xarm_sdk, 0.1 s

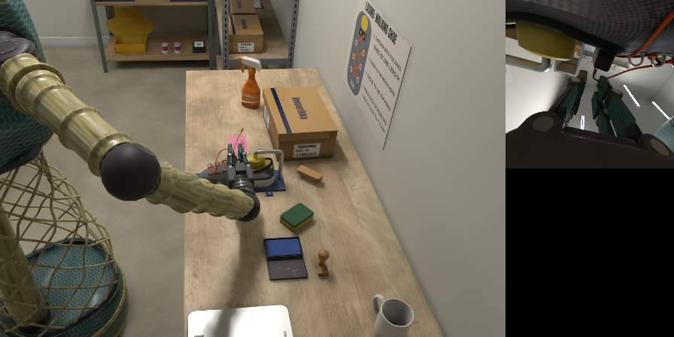R 569 -519 144, 53 84 11, -85 53 0, 20. Base. Camera -181 -1414 1032, 53 57 -63, 75 -66 4
arm.set_servo_cartesian([569.0, -519.5, 144.4, 0.3, 83.5, 58.3])
arm.set_gripper_position(152)
base.move(0.0, 0.0, 0.0)

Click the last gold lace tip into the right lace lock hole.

arm.set_servo_cartesian([568.9, -519.5, 144.3, 0.0, 83.5, 58.0])
base.move(-0.1, 0.0, 0.0)
